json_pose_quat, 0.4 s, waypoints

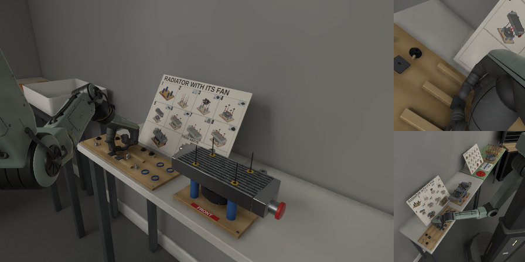R 69 581 6, 0 0 -100, 59 81 0, 8, tips 22 36 129, 24 74 131, 8 52 81, -13 48 72. Base. Camera 384 -228 445, -5 92 -39, 100 7 4
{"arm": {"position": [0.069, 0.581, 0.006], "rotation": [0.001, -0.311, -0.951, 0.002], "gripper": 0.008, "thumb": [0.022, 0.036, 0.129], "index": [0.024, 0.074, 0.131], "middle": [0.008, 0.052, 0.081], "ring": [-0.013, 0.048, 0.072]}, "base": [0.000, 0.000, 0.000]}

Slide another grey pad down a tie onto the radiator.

{"arm": {"position": [0.071, 0.579, 0.013], "gripper": 0.000, "thumb": [0.022, 0.039, 0.127], "index": [0.024, 0.070, 0.129], "middle": [0.008, 0.053, 0.078], "ring": [-0.013, 0.050, 0.069]}}
